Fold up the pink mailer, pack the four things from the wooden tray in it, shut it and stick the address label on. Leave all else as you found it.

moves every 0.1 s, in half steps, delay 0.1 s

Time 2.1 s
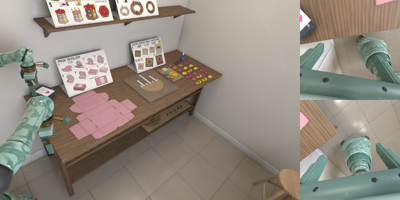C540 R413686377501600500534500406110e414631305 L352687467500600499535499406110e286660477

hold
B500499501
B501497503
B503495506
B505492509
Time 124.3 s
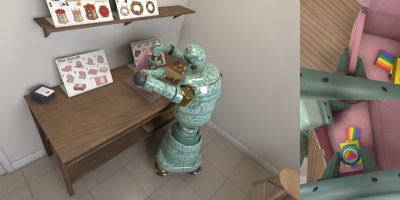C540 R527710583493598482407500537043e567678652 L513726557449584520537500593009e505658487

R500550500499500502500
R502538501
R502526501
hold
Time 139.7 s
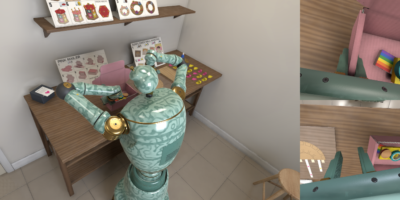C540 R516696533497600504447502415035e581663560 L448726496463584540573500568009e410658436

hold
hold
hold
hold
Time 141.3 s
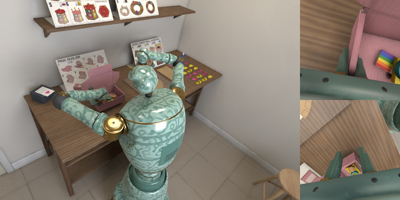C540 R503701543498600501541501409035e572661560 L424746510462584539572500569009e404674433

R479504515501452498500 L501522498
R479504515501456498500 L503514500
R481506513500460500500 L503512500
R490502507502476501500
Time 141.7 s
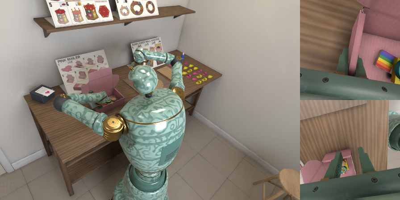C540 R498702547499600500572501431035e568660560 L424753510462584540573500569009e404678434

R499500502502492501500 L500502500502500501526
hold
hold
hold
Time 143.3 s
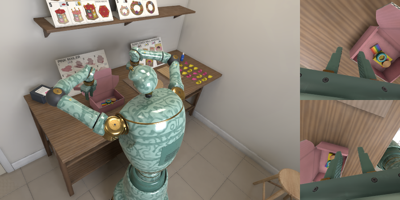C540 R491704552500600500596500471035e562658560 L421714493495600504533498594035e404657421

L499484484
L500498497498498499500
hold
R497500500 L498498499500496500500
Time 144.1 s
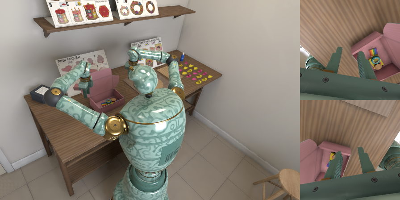C540 R487704553500600500596500471035e559658559 L418708491500600500505500600035e405655419

R436500527505520494500 L472488549492444504500
R428500534507532488500 L467492562490444507500
R425502542509542484500 L463498572486446509500
R427504543510546483500 L459502574483452510500
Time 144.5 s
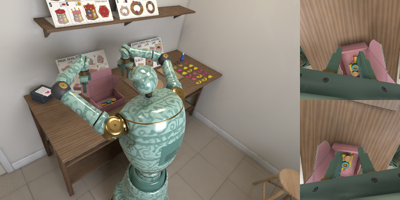C540 R473704559507600501590494457035e541656555 L412705501498600494463505593035e410653432

R438504537508540486500 L465502561486462509500
R452502529507534488500 L473502550489470509500
R462498522507526490500 L479500539491476506500
R477498511505514496500 L489500522495486504500
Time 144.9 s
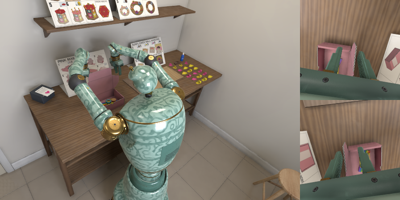C540 R460705567519598502572487432035e517658542 L405705515496598481436512576035e423655454

hold
hold
hold
R506516502502500501500 L501518496502500501500
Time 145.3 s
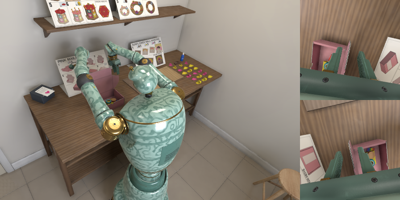C540 R457705569521598502568487427035e510661536 L403705518496598479431513572035e429658460

R510536503 L501536491503500502500
R515544503503498502500 L501544488
R514540501 L501540488502502501500
R508522499 L503524492
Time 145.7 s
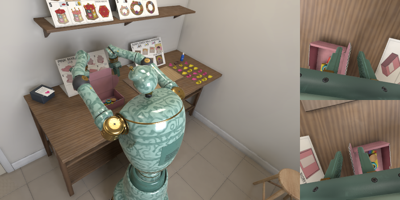C540 R459712569521598504568489428035e515662542 L403712516495598480431511572035e424659456

R504506498499500502465 L502506497502500501465
hold
R501498498
hold
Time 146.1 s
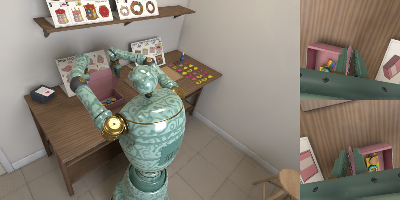C540 R460714569520598504568489428002e518663544 L404715515494598481431510572002e421660454

R502500497500504500500 L501498498500496500500
R507498490502522497500 L509498494499478502500
R510498483504544495500 L517498487498456503500
R512498477504556495500 L523498485496444502500
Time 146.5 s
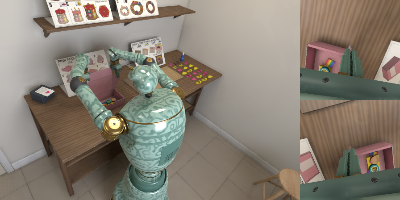C540 R460714569520598503563490423002e518663545 L404715515495598480426510567002e421660454

R512498474505560494500 L525498486496440502500
R510498473505560494500 L527498490496438502500e494506498
R507498470503562492500 L529498494496436502500e494510495
R504500471502562494500 L530498497498438503500e492508497
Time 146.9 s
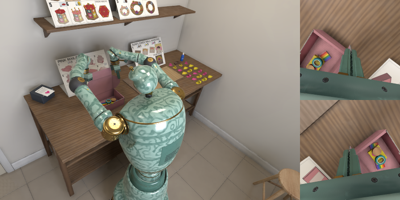C540 R462714564523597498525492404002e519662545 L409714512501597476405509530002e420660453

R501500471502562494500 L528498498498438503500e492508494
R498500472505562494500 L529500501498438503500
R496500472505562494500 L528500506498438503500
R496502472504560495500 L528500506499440504500
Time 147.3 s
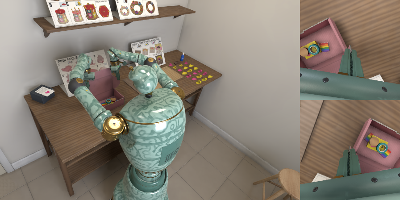C540 R462713558523597490480494402002e520664546 L415714511509596475401505484002e419662453

R496502472506558499500 L528502506502442507500
R497504473506558502500e523526522 L528504506505444506500
R500508473509556504500 L529508501509446509500
R512516469517540515500 L531516488519460519500
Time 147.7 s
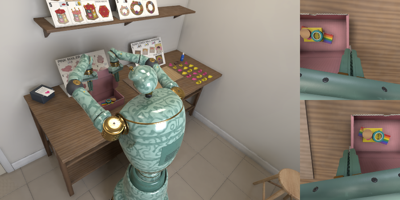C540 R461714552517597486441499420002e523667549 L421714513514597481417501444002e417664451

R526524464527524527500 L536524474530476527500
R534530463534514535500 L535532466536488532500
R534534468536506536500 L532536466538494533500e462536440
R530538472537504537500 L526540467538498535500
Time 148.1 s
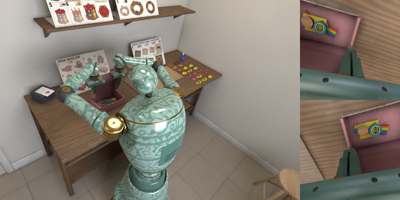C540 R465718545497600504426500432002e536674558 L428718509496600504429500429002e407668438

R526540477537502537500 L523542472538498535500
R521542481537502537500 L519546477538498535500
R516538485532502534500e525514506 L514542481535500530500
R510526490520502524500e515496503 L509530487523500519500
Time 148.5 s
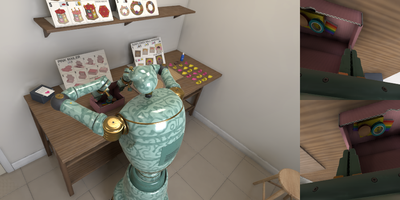C540 R470727539470590532426499432002e547682562 L433727504469589532430501429002e403674430

R506514495509502514514e509492501 L506516492513498509500e500500503
R504506501504500505506e504492501 L502508497505498504500e503490502
R503500500502500501500e503490500 L500504497e502488501
R501500498e500492500
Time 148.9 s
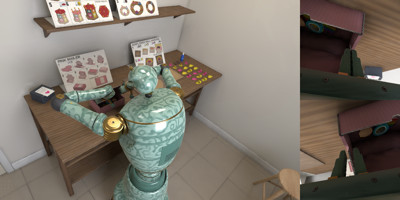C540 R471731538460582541426498432014e548680562 L434731502460581542430503429002e403674431

R501496498500500500508e500494500
R509484491e503480500
R516474485e504464498
R520468480e504464498
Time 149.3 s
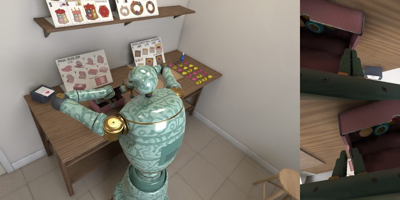C540 R472730537459582541426498433014e548678562 L434731502460581543430503429002e403673431

R522470484e510474500
R535480510e541486505
R547492537497500500500
R544494542480500503500
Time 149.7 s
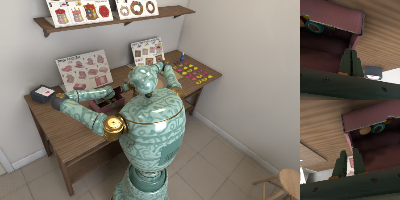C540 R477724536459581541426498432014e553672562 L434731502460581543430503429002e403673430

R530490534462500507500
R515486521447500511500
R503482510439498512500
R496480505435498514500
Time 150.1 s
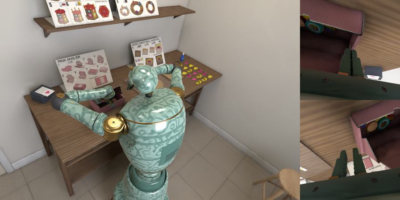C540 R484722543455587520427477436014e574679563 L434731502460581543430503429002e403673430

R496480505433498513500
R496480505433498513500
R495480506435500514500
R496482505435500514500
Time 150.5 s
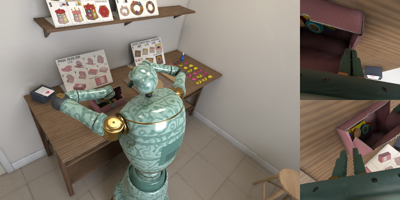C540 R484718544447582477432443455014e584686561 L434731502460581543430503429002e403673430

R496482505432498515500
R496480502432498515500
R494480498435498514505
R491482489435498514500
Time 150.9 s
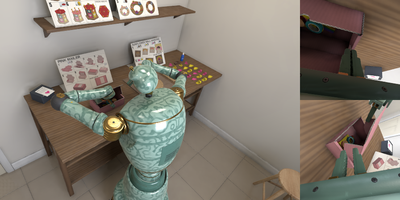C540 R483714546440555442439421489014e586693560 L434731502460581543430503429002e403673431

R488484479433498513505
R486484472433498513500
R482484470436498513510
R479486465447498511500
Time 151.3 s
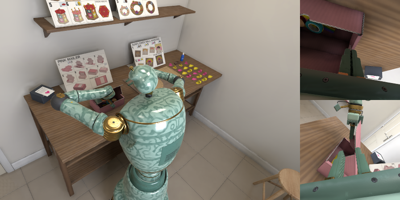C540 R481710543437515424447420528024e583704559 L434731502460581542430503429002e403673431

R475488460460498508506
R470490456476498505500
R471492459
R483494473
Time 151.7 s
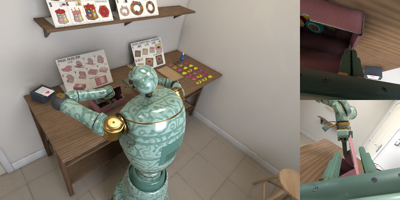C540 R475708535437488423452429551040e579713557 L434731502460581542430503429002e404673431

R494498491
hold
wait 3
R500498497
hold
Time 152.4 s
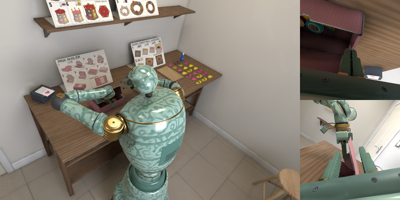C540 R473707532437487423452429551040e577713557 L434731502460581543430503429002e404673431

hold
R500500500
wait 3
R501500498500500500460
hold
hold
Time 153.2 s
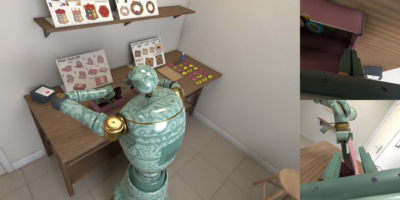C540 R473707532437487423452429551040e577713557 L434731502460581543430503429002e404673431

hold
hold
hold
hold
L500500500500500500515
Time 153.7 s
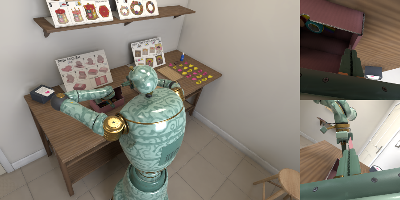C540 R473707532437487423452429551002e577714556 L434731502460581543430503429002e404673431

L500500500500500500512
hold
hold
L502496497
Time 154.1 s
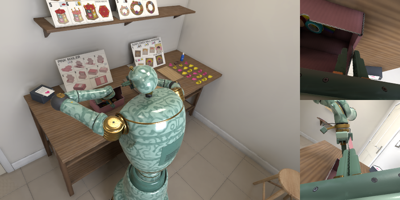C540 R473707532437487423452429551002e577714556 L434732502460581542430502429014e404673431

L510486490
L515472483
L520466480
L514468478
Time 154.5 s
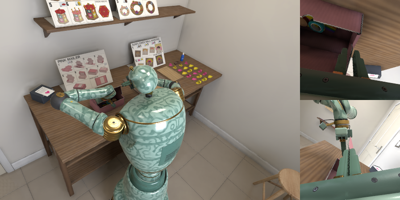C540 R473707532437487423452429551002e577714556 L436728500460581543430503429014e404671430

L488482466
L459494458497504500500
L444496469489524502500
L442494488479544505500
